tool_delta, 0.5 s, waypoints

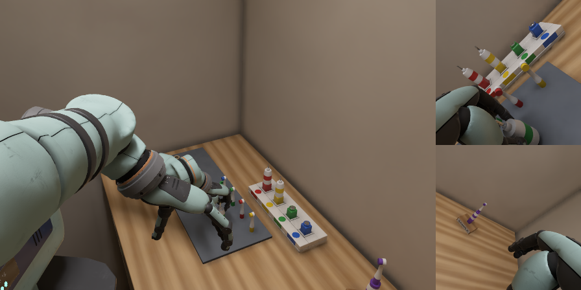R -45 381 350, 0 100 0, 99 0 -10, 81, tips 13 -10 103, 18 89 104, 3 90 105. L -5 721 761, 0 100 1, -85 0 -53, 11, tips 13 -23 104, 13 -56 105, 6 -37 58. Base. Camera 1586, -1 54 84, 100 2 0

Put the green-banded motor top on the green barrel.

R500500500500500500500 L516469444499501461489t501487496i502512496m500500496 B500500500
